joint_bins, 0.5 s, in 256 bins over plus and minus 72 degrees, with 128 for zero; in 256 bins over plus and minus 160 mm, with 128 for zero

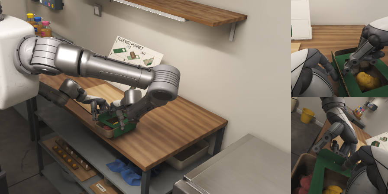R joints 54 70 -104 111 -14 -3 73, 488 -200 56, 6 12 -99, 43 89 13, 72, tips 9 -12 132, 17 107 135, 7 47 80, -11 44 71. L joints 36 25 -81 104 -1 -46 108, 487 -127 40, -12 -60 -79, -98 18 1, 26, tips 15 -21 122, 17 -80 124, 7 -47 80, -11 -44 71. Torso joints 864. Base. Camera -560 -1036 903, 74 48 -47, 57 -82 6

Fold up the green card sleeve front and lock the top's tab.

131 127 127 122 131 133 128 137 128 128 128 128 128 128 128 128 128 128 128 128 131 127 130 123 133 132 126 69 128 128 128 128 128 128 128 128 128 128 128 128 128 128 128 128
